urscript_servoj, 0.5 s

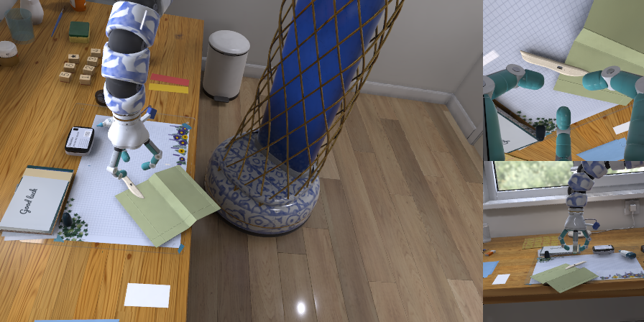R joints 29 33 -31 -2 13 -27 -45, 841 68 819, 2 13 -99, 23 96 13, 47, tips 0 -32 133, 27 16 132, -27 16 132. Torso joints 467. Camera 1243 619 1583, -60 -37 -71, -67 72 19
servoj([0.5077, 0.5725, -0.5482, -0.0406, 0.2254, -0.4634, -0.7785])
rq_move(171)
set_thumb([0.000, -0.032, 0.133])
set_index([0.027, 0.016, 0.132])
set_middle([-0.027, 0.016, 0.132])
set_torso([0.467])

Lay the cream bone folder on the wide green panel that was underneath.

servoj([0.4985, 0.5778, -0.5499, -0.0429, 0.1782, -0.4786, -0.5272])
set_thumb([0.000, -0.031, 0.133])
set_index([0.027, 0.015, 0.132])
set_middle([-0.027, 0.016, 0.133])
set_torso([0.459])
